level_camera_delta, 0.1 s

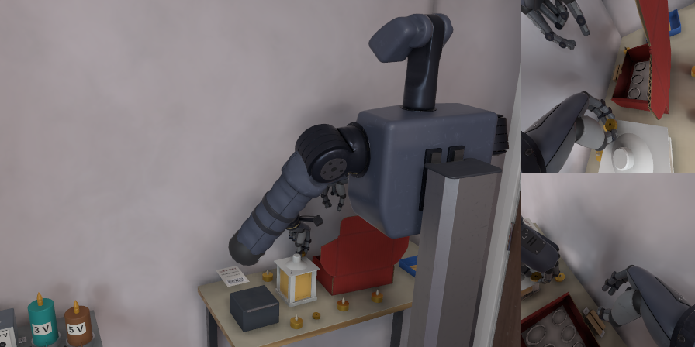R 258 681 1632, 0 100 0, -72 0 70, 29, tips 15 25 125, 24 69 126, 6 69 125, -10 40 66, -22 39 60. L 140 806 1523, -1 100 0, -46 -1 -89, 15, tips 16 -32 124, 24 -64 125, 5 -61 125, -10 -43 56, -22 -42 51. Camera 1721, 0 33 95, 100 0 0

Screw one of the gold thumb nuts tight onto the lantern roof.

R501500500500500500499t500500500i500500500m500500500r500500500l500500500 L500499500500550499485t501482494i498510497m500508497r500501500l501501501
